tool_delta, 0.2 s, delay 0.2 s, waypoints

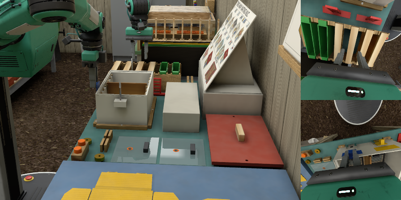R -194 431 1264, -1 100 0, 9 0 100, 13. L -46 430 1622, 0 100 0, -100 0 7, 42. Base. Camera 1344, 0 36 93, 100 0 0

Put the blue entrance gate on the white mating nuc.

R501500519500500500487 L500501500500501501500 B501500500
